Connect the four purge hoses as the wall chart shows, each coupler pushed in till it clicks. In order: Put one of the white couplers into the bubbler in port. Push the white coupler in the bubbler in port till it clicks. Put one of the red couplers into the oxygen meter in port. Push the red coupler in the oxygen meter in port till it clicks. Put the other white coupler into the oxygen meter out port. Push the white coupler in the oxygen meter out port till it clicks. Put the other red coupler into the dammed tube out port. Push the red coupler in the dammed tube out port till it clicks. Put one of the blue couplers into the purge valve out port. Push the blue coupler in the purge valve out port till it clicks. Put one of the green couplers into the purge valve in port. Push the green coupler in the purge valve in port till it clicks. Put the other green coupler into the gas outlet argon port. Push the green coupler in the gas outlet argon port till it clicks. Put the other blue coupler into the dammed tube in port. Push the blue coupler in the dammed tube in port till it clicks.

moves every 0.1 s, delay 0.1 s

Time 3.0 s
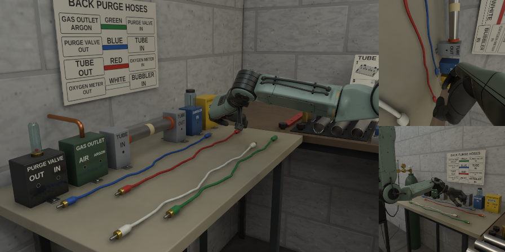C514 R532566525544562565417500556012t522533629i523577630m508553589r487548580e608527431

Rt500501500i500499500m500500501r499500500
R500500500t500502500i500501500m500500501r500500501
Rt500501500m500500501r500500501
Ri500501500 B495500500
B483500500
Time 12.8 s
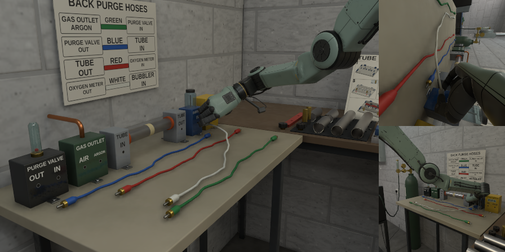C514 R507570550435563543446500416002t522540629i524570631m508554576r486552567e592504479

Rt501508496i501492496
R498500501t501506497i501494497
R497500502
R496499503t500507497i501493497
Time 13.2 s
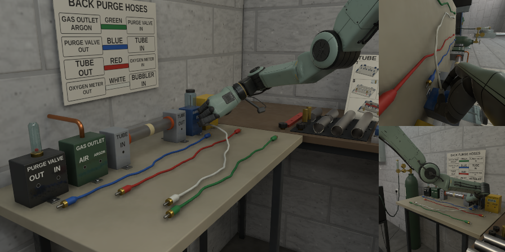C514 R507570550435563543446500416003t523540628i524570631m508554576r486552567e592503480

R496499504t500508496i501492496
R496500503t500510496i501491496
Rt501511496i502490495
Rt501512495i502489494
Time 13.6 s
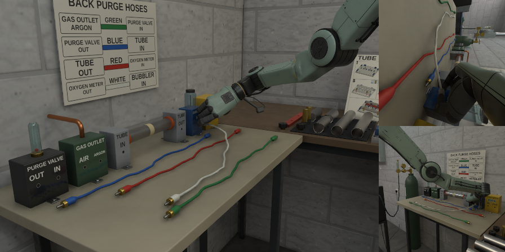C514 R506570551435563543446500416002t523540628i524570630m508554576r486552567e591502481

Rt501513494i503487493
Rt501510495i502490495
R499500501t500503499i500497499
R500500500t500499500i499500500
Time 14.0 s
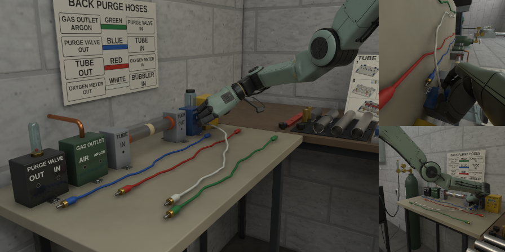C514 R506570551435563543446500416002t523540628i525570631m508554576r486552567e591502481

R501500500i499501500
R503500498t500499500i500501500
R507502496t500499500i500501500
R510504493500501501500t500498500i500502500
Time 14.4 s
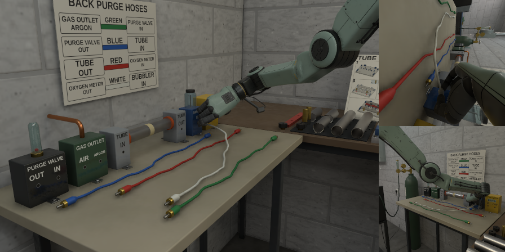C514 R507570550435563543446500416005t523539629i524571631m508554576r486552567e592503480

R509504493i500502499
R507503495t499500500m500499502r500499502
R503501498i500501500m500499507r500498506
hold
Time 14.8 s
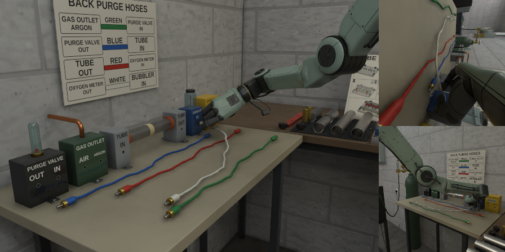C514 R511572548435562543445500417007t523538629i524573630m508554577r487551568e595507476

Rm500500507r500499506
Rm500500507r500499506
Rt500502500i500498500m500499507r500498507
Rt500505500i500495500
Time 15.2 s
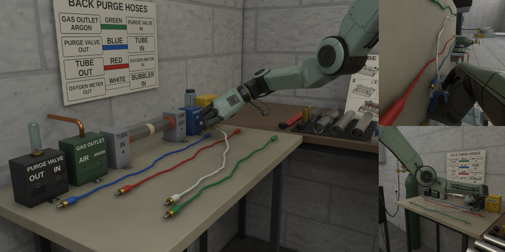C514 R510572548435562543445500417005t522539629i524574631m508553588r487549578e595507476

Rm500500502
Rt500504500i501495500
Rt500498500i501495500
Rt500498500i500499500
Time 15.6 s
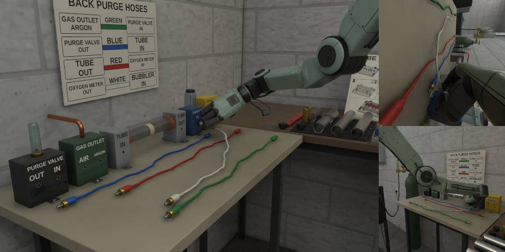C514 R511572548435562543445500417000t522542629i525568631m508552590r487548580e595507475

Rt501507497i501493496m500500498r500501498
Rt502515493i503487492m500499496r500500496
Rt502517492i503485491
R500500500t501512494i500490494m500500496r500500496
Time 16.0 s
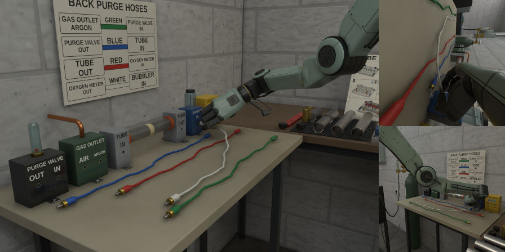C514 R510572548435562543445500417000t524545628i529564629m508552586r487548577e595507476

Rm500500496r500500497
Rt501513494i501489494m500500496r500500497
R499499500501500500500m500500496r500501497
Rt500508496i501493496m500500496r500501497
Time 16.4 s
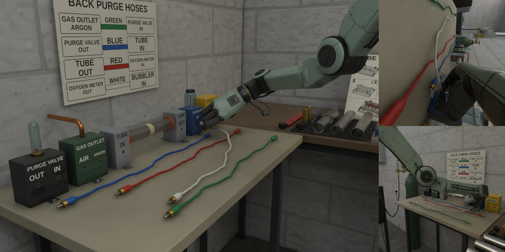C514 R511572548435562543445500417000t523545628i525564629m508552582r487548573e595507476

R498499501t501510496i502492496m500500496r500501497
R496498502t501512495i502490495m500500497r500501497
R494497504t501514493i502488493m500501497r500501497
R492497505t501516492i502486492r500501498
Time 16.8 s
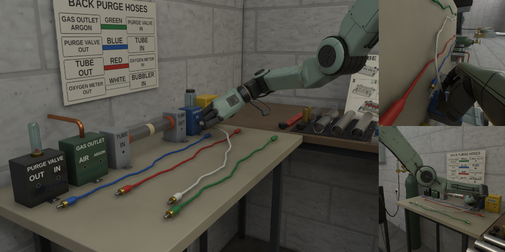C514 R510572548435562544445500417000t524545628i527564630m508552577r487550569e594507476

R490497505t501517491i501484491m500502499r500502498
R491497504t501519490i501483490
R491496505
R491497506
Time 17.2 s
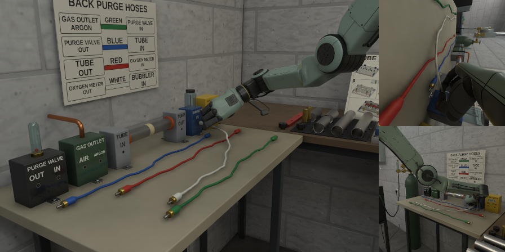C514 R509572549435562543445500417000t524545627i525564629m508554576r486552567e594506477

R492498508
R493499508
hold
R494497504
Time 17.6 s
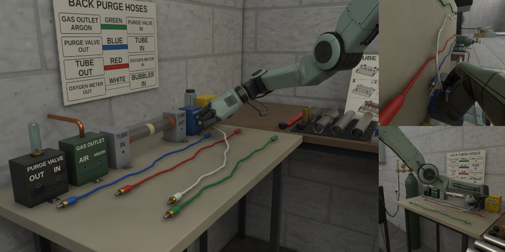C514 R509573549435562543445500417000t523545627i525564629m508554576r486552567e593504478

R493496504
hold
hold
R495496503t501517492i503486492m500500501r500499501
R496496502t500507496i501496497m500501504r500498505
